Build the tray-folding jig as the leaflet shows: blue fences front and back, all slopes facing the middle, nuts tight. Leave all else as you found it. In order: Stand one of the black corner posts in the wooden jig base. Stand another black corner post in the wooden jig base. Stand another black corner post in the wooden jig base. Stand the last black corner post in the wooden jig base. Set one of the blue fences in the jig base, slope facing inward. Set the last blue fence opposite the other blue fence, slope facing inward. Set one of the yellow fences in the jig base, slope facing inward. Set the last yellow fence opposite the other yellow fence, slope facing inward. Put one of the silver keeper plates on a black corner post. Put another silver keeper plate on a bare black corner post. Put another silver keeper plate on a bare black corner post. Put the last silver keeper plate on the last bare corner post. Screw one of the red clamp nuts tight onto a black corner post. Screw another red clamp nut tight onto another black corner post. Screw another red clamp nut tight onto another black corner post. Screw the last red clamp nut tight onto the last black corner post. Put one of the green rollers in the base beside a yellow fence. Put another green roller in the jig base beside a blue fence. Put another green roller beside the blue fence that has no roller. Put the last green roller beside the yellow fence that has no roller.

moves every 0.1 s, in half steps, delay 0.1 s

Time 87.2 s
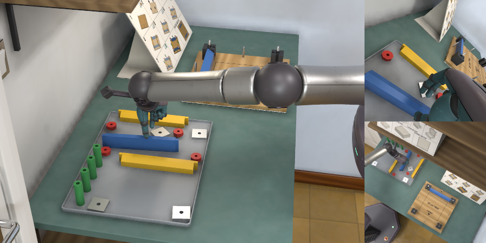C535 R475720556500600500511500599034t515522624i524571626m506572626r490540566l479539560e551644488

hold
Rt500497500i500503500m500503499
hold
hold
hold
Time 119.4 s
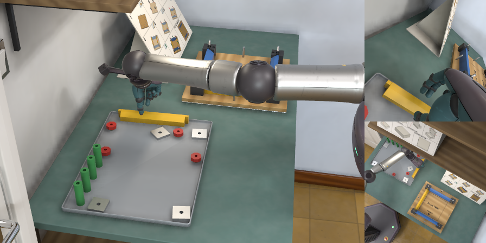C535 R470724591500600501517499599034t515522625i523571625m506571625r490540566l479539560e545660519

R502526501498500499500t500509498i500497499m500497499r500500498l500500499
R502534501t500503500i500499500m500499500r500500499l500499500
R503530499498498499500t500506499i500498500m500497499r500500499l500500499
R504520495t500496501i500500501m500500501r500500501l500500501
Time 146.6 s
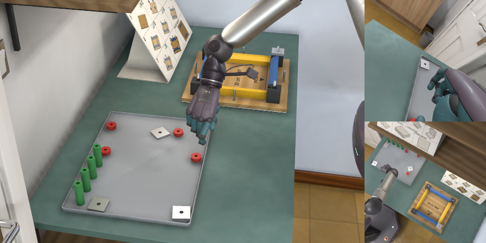C535 R516711530500600501465501406034t515513610i515581611m506543574r490540566l478539559e592603568

R440498373500466500500e414528443
R442508374500466500500e411538439
R445524379499468502500e411550439
R454554400499472502500
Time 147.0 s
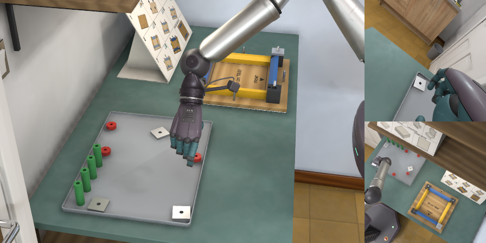C535 R506712509500600501485501401034t515513610i515581611m506543574r490540566l478539559e577608559

R467586425499480502500
R480602455500488500500
R491598476
R499572491499496502500
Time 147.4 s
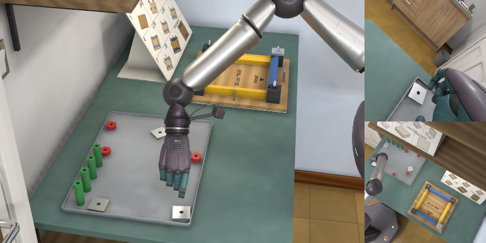C535 R500726496501600500496500400034t515513610i515581611m506543574r490540566l478539559e564620552

R501540498499498502500
hold
hold
hold
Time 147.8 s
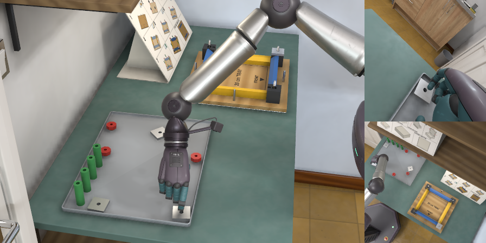C535 R499733495500600500497500400034t515513610i515581611m506543574r490540566l478539559e560627552

hold
hold
R504498501
R503498503
hold
R503498503
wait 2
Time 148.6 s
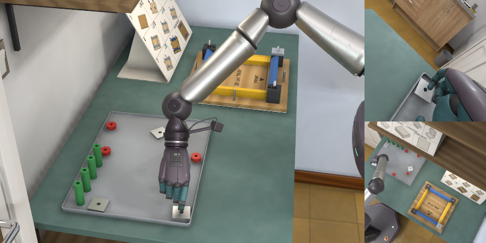C535 R500733496500600500497500400034t515513610i515581611m506543574r490540566l478539559e560627552

hold
R502514501
R501526503
R503524510500502500500
R502512518
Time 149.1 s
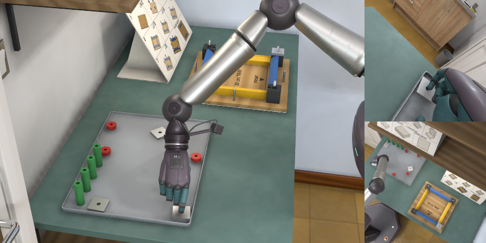C535 R500735496500600500497500400034t515513610i515581611m506543574r490540566l478539559e560628552

R504504525
R503502528
R502502530
R502498526
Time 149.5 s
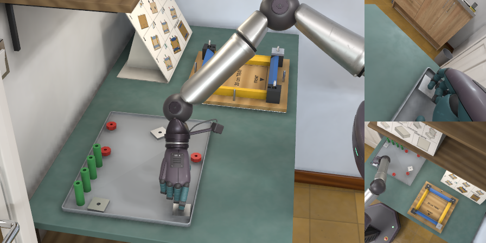C535 R500736499500600500497500400035t515513610i515582611m506543574r490540566l478539559e560629554

R502484507
R502470482i500497500
R501470456
R500480445i500499500
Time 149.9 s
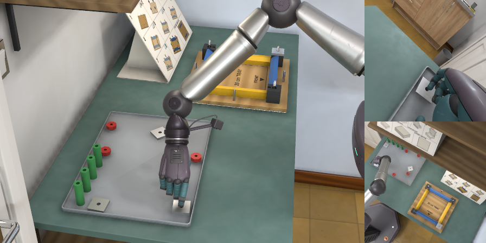C535 R500734500500600500496500400033t515513610i515580611m506543574r490540566l478539559e561628555

R500490458i500501500
R502496477
hold
hold
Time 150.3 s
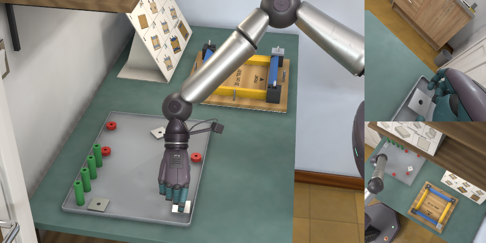C535 R500732493500600500496500400034t515513610i515581611m506543574r490540566l478539559e560626551

R502498501
hold
R502500501500502500500
R501504498500508500500
R501514496499512502500
R501524496
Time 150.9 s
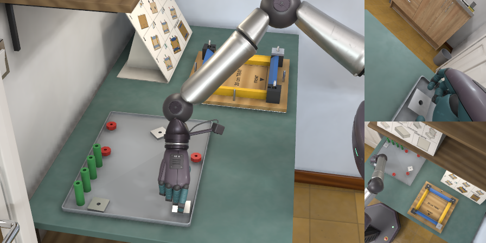C535 R499733493500600500494500400034t515513610i515581611m506543574r490540566l478539559e560626551

R503530499
R500530500
R502522501
hold
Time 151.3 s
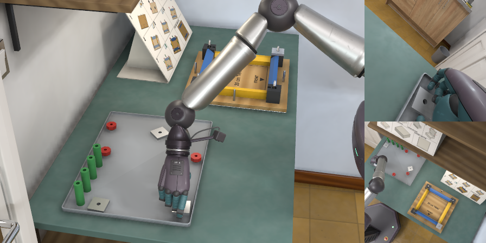C535 R499738493500600500491500400034t515513610i515581611m506543574r490540566l478539559e559629551

R502506501
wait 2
Rt501505497i501494497
Rt501506499i500498500
Rt500504500i500495499m500500498r500501499l500500499
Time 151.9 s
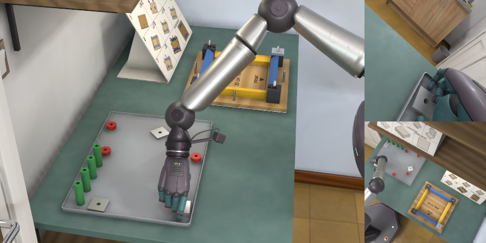C535 R499738493499600500491500400034t515513610i515581611m506543574r490540566l478539559e559630551

Rt501507499i501493498m500500497r500500497l501500497
R504498501t501507498i501492497m500500497
R504474501t501508497i501492496m500500497r500500497
R504440501t501507497m500500497r500500497l501501497
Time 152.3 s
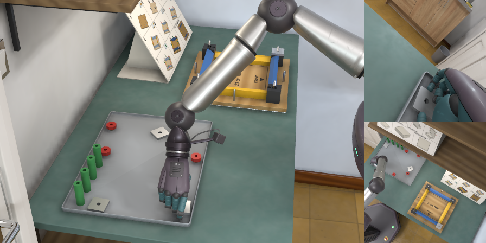C535 R499739493499600500491500400025t516519608i516574608m506543572r490540563l479539557e559630551

R504402506498502499500t501508497i501493498m500500497
R510380514498506499500m500500497r500500497
R522376533500512500500m500500497r500500497l500500498
R536388555500520500500m500500497l500500498
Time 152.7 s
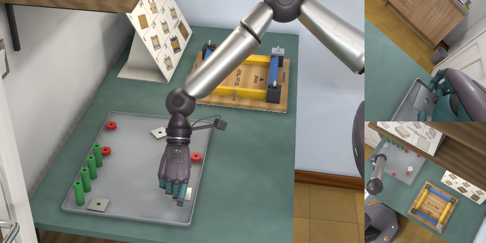C535 R500726493499600499490499401024t516520606i516574607m506543568r490540560l479540554e563621552

R554422582501532498500
R566458603501540498500m500500497r500501498l500501499
R573482614501544498500e594442545
R575494619500546500500e595452544
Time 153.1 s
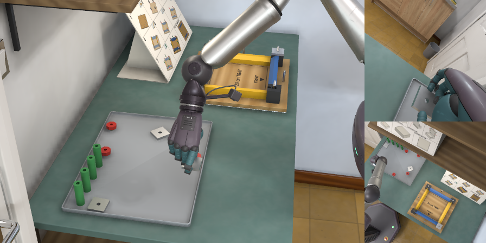C535 R507711505500600500474500403024t516520606i516574607m506543565r491540558l479540552e578606557

R577498620500546500500m500502499r499501499l500501499
R577500620500548500500
R577500620500548500500
R576500622500546500500r500502499
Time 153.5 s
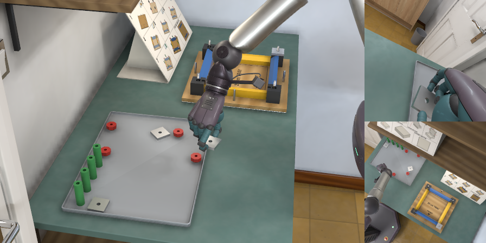C535 R520710525499600500449499414025t516520606i516574607m506545563r490541556l478541551e594599565

R577500620501546498500
R577500620501546498500
R578498618501546498500
R575498619500548500500
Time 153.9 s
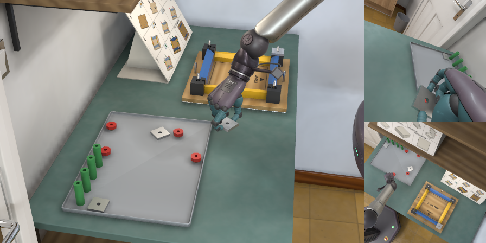C535 R532710546500600500427500431025t516520606i516574607m506545563r490543556l478542551e611595570

R575498619500548500500
R575500619500548500500
R577500620503546499500e567490496
R578500618501546498500e560492493
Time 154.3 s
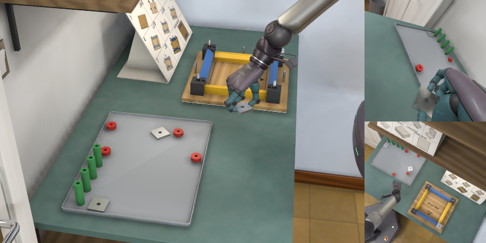C535 R543710564500600499413499451025t516520606i516574607m506545563r490543556l478542551e626593571

R578498618500546500500e555494494
R575498619500546500500
R575498619502548501500
R575500619503548499500
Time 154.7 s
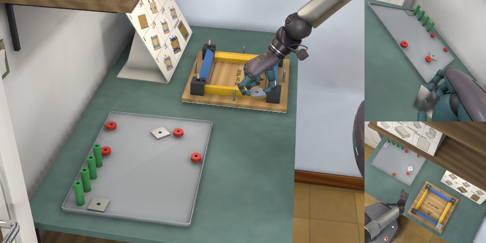C535 R557710587500600499402499480025t516520606i516574607m506545563r490543556l478542551e636592571

R576502617501546498500t499508499i501492498
R573506614500544500500
R559518592500536500500
R543528566500528500500
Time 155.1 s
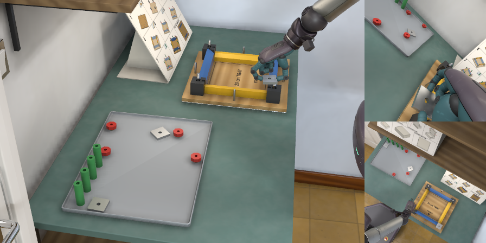C535 R570710607500600500400500507025t515520607i516574607m506545563r490543556l478542551e642593571

R524524536
R512514515
hold
hold
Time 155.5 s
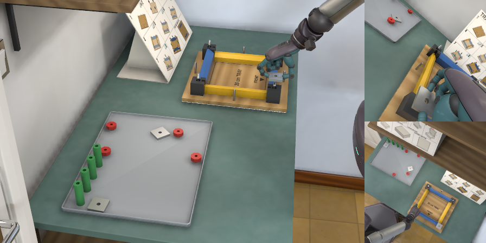C535 R575714616500600499402500519025t515520607i516574607m506545563r490543556l478542551e645596574

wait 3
R499500497
R498500495
hold
hold
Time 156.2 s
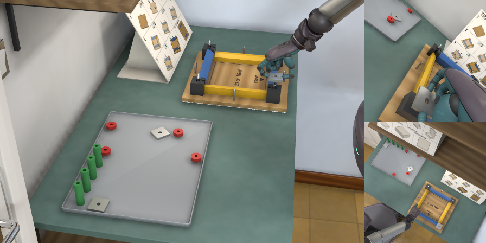C535 R575715616500600500402500519025t515520607i516574607m506545563r490543556l478542551e645597574

hold
hold
R500500500494504498500
R500500500491506497500t502508498
R499502502491506497500
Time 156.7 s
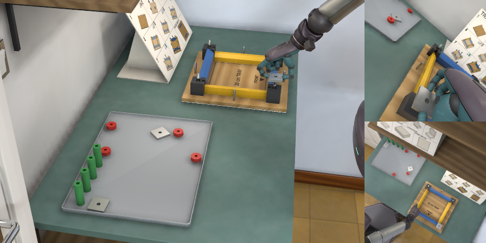C535 R575715616500600498402501520025t515520607i516574607m506545563r490543556l478542551e644596574

R500506500
R501512498
R501518498
R501526498
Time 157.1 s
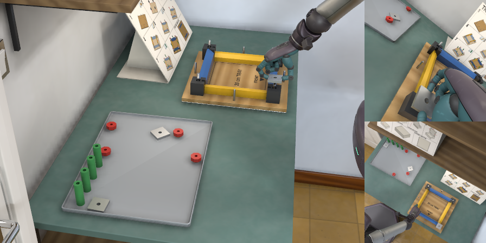C535 R575716616502600495403503522025t516519607i516574607m506545563r490543556l478542551e642597575

R501530498
R501532498
R501530498
R501520498
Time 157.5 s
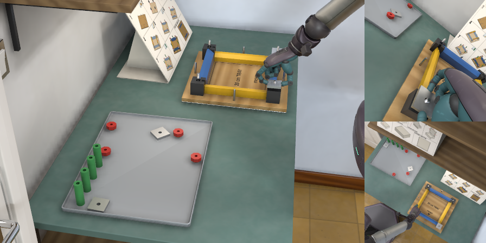C535 R575722616502600494403503522025t516519607i516574607m506545563r490543556l478542551e642600578

hold
R501502498
hold
hold
Rt500504499i501496499
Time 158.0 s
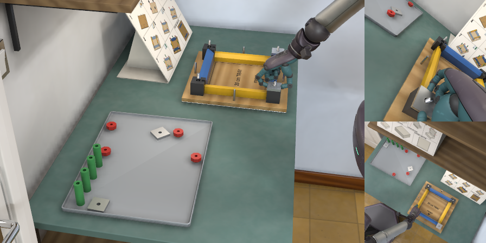C535 R575723616501600495403502522025t516519607i517574607m506545563r490543556l478542551e643602580

Rt500501500i500499500
R501500498t498498500i500502500
Rt499495502i499504500
Rt498494504i498507504m500499503r500499502l500499501
Rt500494504m500499506r500496503l501497503
Rt500498502i499503503r500498506l500498505
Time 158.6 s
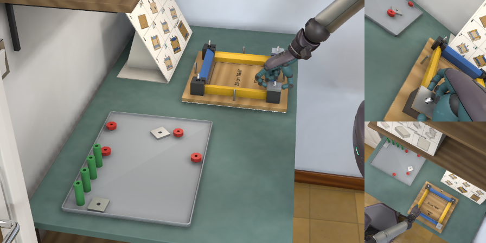C535 R575724616501600495403503522031t515515609i516578608m506545563r490543556l478541551e643602580

Rm500500506r500499504
Rm500500505r500500503l500500502
Rm500499505r500501504l501500502
R501482498
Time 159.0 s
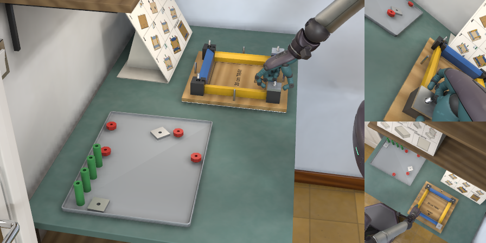C535 R575724616502600495403503522035t515513611i515581611m506544571r490540561l478539556e643602580

R501456498
R486436485r500500502l500500502
R460434457
R432450428r500499501l500500502
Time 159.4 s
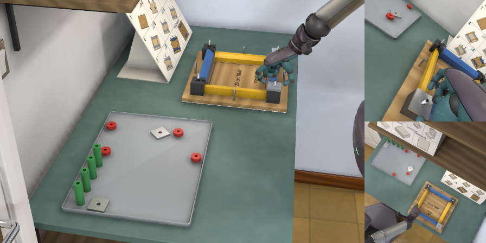C535 R575720616501600495403503522034t515513611i515581611m506543574r490541565l479539557e642598576

R413472409
R404488399502502501500
R401496396
R401498396
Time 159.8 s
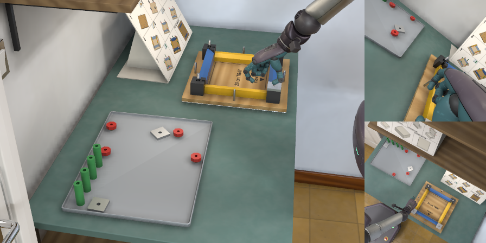C535 R561712602502600495403503522034t515513611i515581611m506543574r490540566l479539560e634592570

R401498394
R401498394
R401498394502500501500
R401498396
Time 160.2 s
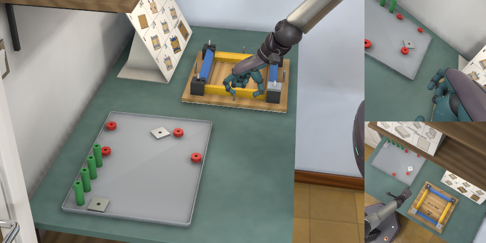C535 R544712585501600495403502523034t515513611i515581611m506543574r490540566l479539560e622590567

R401498396
R401498396
R401498396502500501500
R401498396
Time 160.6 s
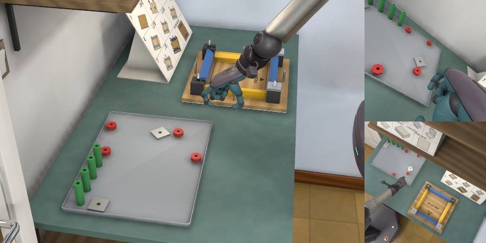C535 R530712569502600496403502523034t515513611i515581611m506543574r490540566l479539560e605588558

R403498396504502501500
R404498397
R406498400
R408498400
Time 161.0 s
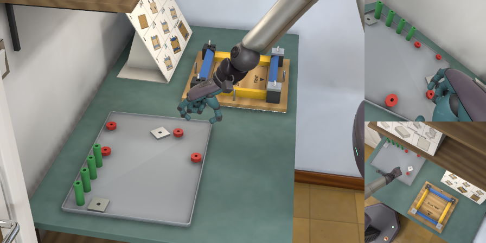C535 R513712552501600497403502524034t515513611i515581611m506543574r490540566l479539560e588588540

R404496399
R403496396
R401496394503500503500
R401496394
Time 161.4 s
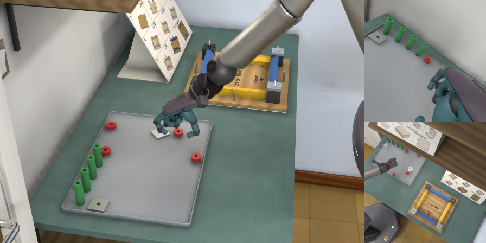C535 R494712534501600497403502524034t515513611i515581611m506543574r490540566l479539560e576593513

R401496396
R399496395
R401496396502500501500
R403502396
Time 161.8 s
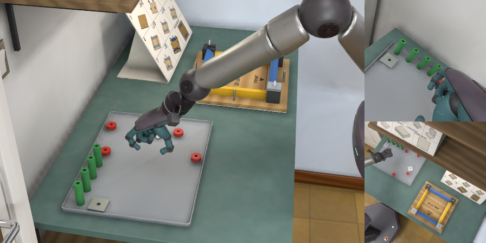C535 R477712516501600499403501525034t515513611i515581611m506543574r490540566l479539560e569605487

R404512399
R414534407501502503500
R434570428e468618459
R458598451
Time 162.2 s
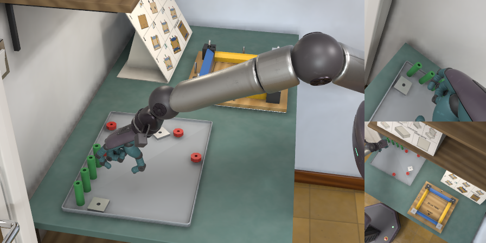C535 R460714499501600500403501525034t515513611i515581611m506543574r490540566l479539560e564623473

R478602478
R493586491
R500552500
hold
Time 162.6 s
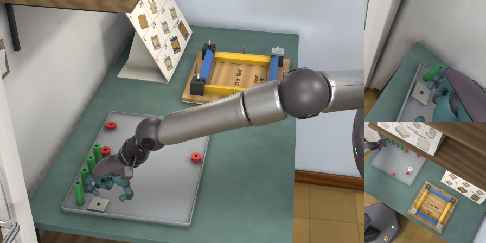C535 R455728492500600500403500525034t515513611i515581611m506543574r490540566l479539560e560639471

hold
hold
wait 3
R505498504
hold
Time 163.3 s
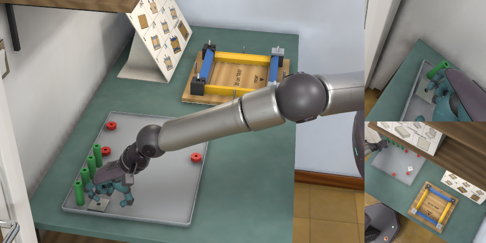C535 R454733492500600500403500525034t515513611i515581611m506543574r490540566l479539560e559641471

hold
hold
hold
R503506503
R503516503
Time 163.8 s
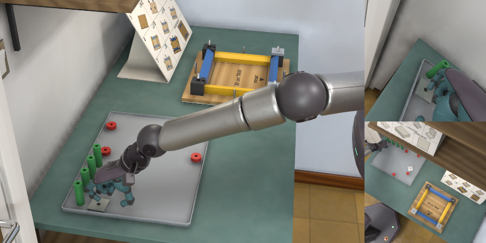C535 R455733492500600500403500525034t515513611i515581611m506543574r490540566l479539560e559640471

R503520503
R503516503
R509508505
R518502510
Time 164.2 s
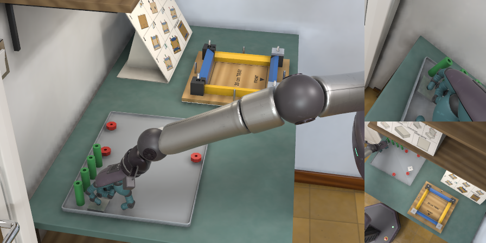C535 R455736493500600500403500525034t515513611i515581611m506543574r490540566l479539560e559642471

R524502515501500498500
R528502516
R528502516
R528502518
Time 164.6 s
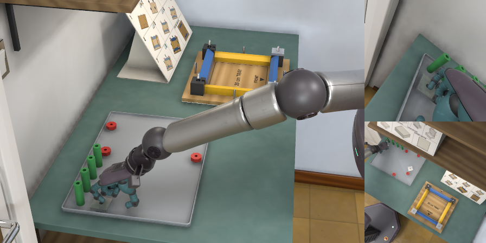C535 R458736494500600500403500525034t515513611i515582611m506543574r490540566l479539560e559639472

R528502518i500498501
R528498518
R521480514
R507462509
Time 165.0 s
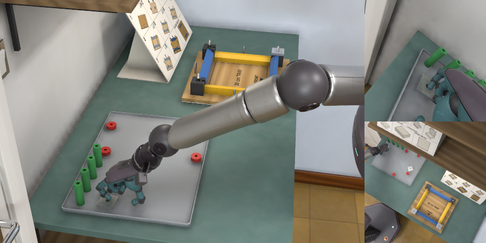C535 R462736497500600500403500525034t515513611i515581612m506543574r490540566l479539560e560635473

R476452509500500500500
R452458511i500500499
R450488510i500501499
R463512508
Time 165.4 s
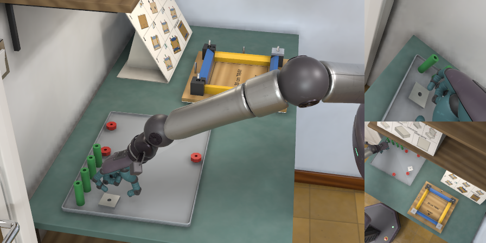C535 R459730498500600500403500525033t515513611i515580612m506543574r490540566l479539560e560633474

R482520504
hold
hold
hold
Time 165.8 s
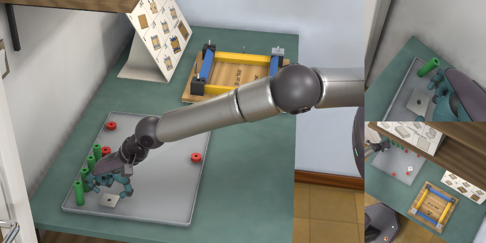C535 R454732499500600500403500525034t515513611i515581611m506543574r490540566l479539560e557638476

hold
R501502498
R499508497499500502500
R499518497e496526494
R500528500e493532495
R500532500e492532499
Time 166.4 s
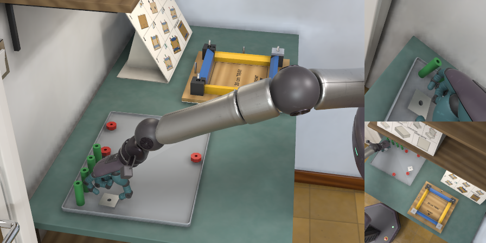C535 R453733498500600500403500525034t515513611i515581611m506543574r490540566l479539560e557640476

R502528501
R501518503
R502508501
hold
